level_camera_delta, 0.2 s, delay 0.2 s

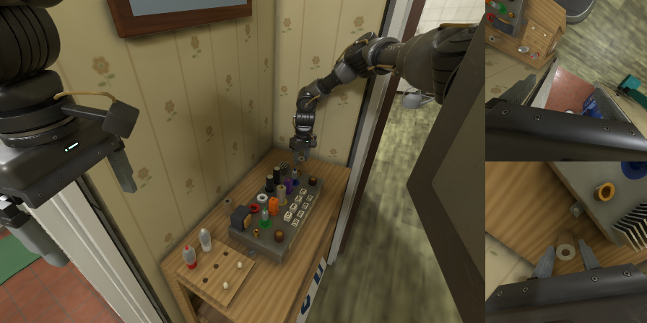R 227 612 857, 0 100 0, -89 0 -45, 45. L -202 218 205, 0 100 0, -28 0 -96, 110. Base. Camera 671, -3 58 82, 100 6 0

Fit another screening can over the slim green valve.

R501518500500500500500 L500500500 B500500500
